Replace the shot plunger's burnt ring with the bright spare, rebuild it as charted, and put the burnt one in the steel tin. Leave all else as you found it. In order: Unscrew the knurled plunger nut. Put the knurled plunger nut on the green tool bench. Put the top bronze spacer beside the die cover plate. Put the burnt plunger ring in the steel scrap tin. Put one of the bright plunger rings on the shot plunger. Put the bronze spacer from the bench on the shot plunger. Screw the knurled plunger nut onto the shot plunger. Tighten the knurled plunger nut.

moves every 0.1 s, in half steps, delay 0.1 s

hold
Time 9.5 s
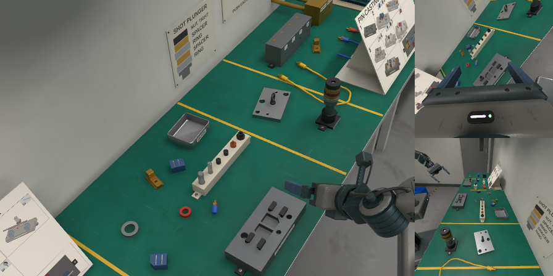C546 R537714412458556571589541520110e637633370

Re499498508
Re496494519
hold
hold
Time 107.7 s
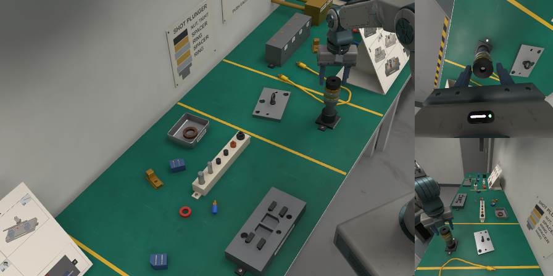C546 R576742533500600500402500479058e600642458

R500500500502384500500
R502500500500386500500
R500500500500386500500
R500500500502384500500
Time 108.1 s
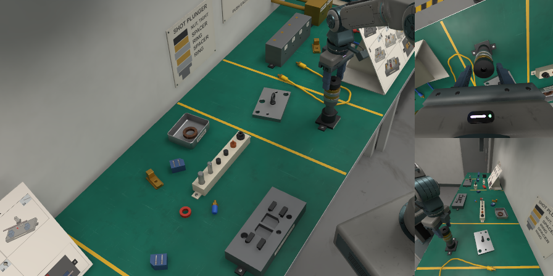C546 R576742533500600500441500419058e605642460

R500500500502384500500
R500498500500386500500
R500500500500386500500
R500500500502384500500
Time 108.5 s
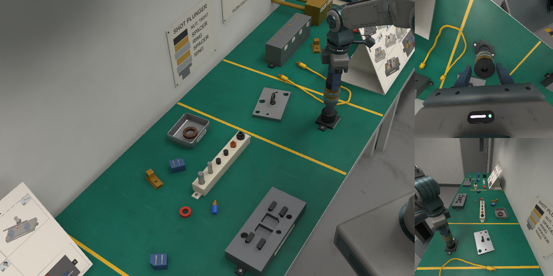C546 R576742533500600500520500402058e609642462

R502500498502384500500
R500500500500386500500
R500500500500386500500
R500500500502384500500
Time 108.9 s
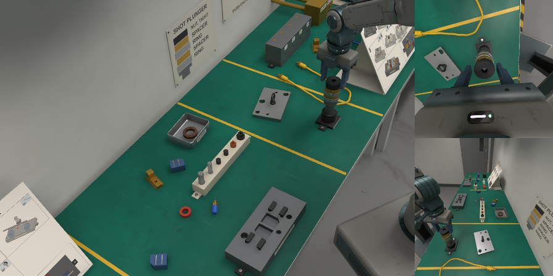C546 R576742533500600500586500449058e614643464

R502500500502384500500
R500500500500390500500
R500500500500412500500
R500500500500436500500e526508513
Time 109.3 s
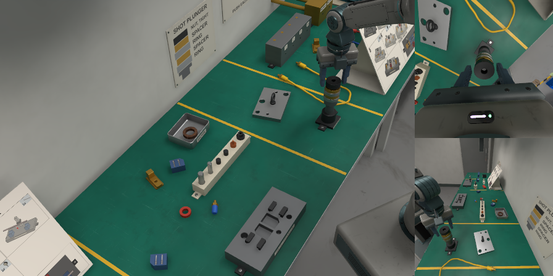C546 R576742533500600500596500527058e618644466

R500500498500448500500e549518527
R502500502500464500500e551520528
hold
hold
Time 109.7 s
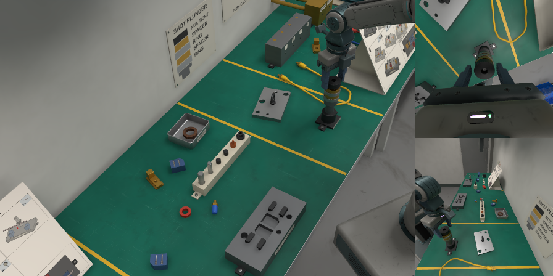C546 R577742533500600500583500556058e626647470

hold
R500500500500522500460e509504505
R500500500500548500460
R500500500500580500460
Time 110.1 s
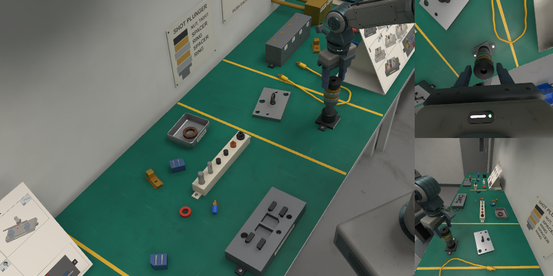C546 R576742533500600500588500548044e627647471

R500500500500602500490
R500500498500612500490
R498500498500614500490
R498500498500616500500
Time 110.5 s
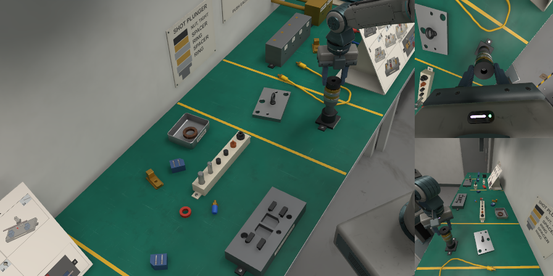C546 R577742533500600500597500477045e621644467

R498500500500616500500
R496500500500616502500
R496500500500616502500
R496500500500614502500
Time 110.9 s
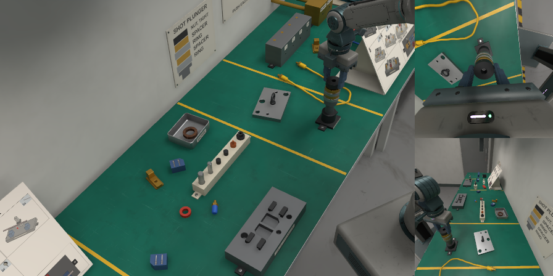C546 R577742533500600500548500412045e616643465

R496500502500614502500
R494500503500616502500
R494500503500616502500
R494500505500616502500
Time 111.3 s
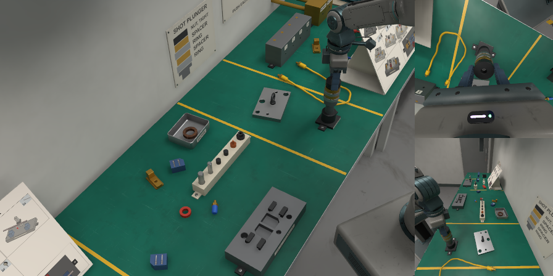C546 R577742533501600500467500405045e611642462

R494500505500614502500
R494500505500614502500
R494500505500616502500
R497500506500616502500
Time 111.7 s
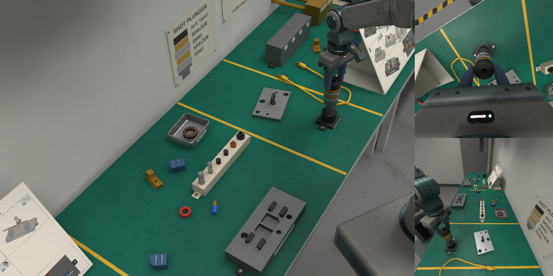C546 R577742532501600500408501460045e606642460

R497500506500616502500
R497500506500616502500
R497500506500614502500
R499500506500614502500
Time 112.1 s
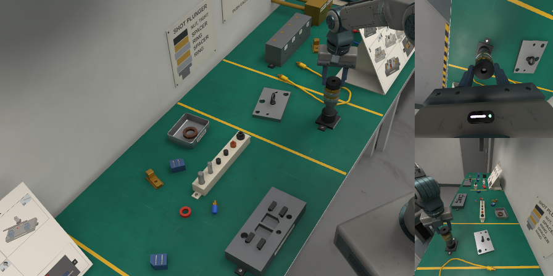C546 R576742532501600499414501551045e602642459

R499500506500616502500
R499500506500616502500
R499500506500616502500
R500500504500616500500
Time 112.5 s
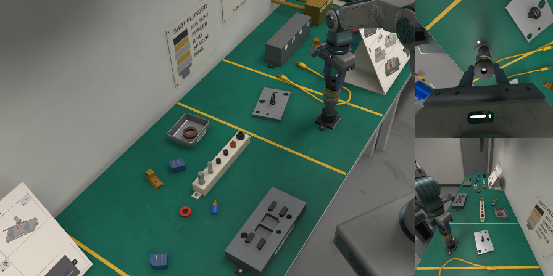C546 R576742533500600500480500598045e597642457

R500500504500616500500
R500500504500616500500
R500500502500614500500
R500500502500614500500
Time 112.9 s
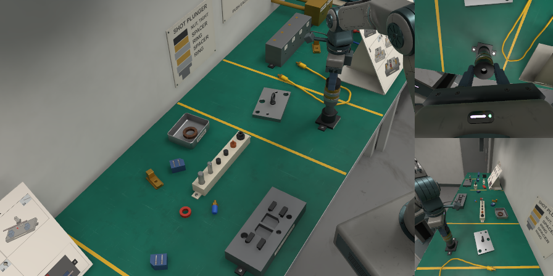C546 R576742533500600500550500586045e592643456

R500500502500612500500
R500500502500590502500
R500500500498564502500e477508495
R500502500498552502500e451518489
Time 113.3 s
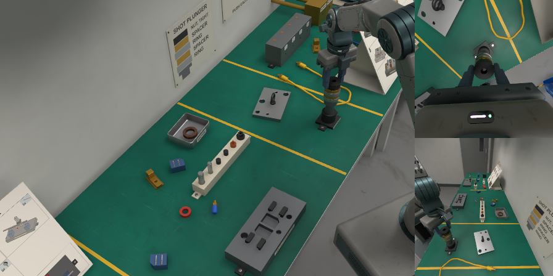C546 R577742533501600500596499528045e587644454

R498500500498536502500e446518488
R498500500500516502500
hold
hold
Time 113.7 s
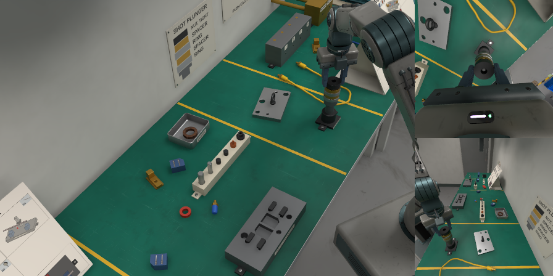C546 R577742533501600500599499512045e580647452

R498500500500476502513e494504501
R498500500500450502500
R500500500500422500500
R502500500500400500500
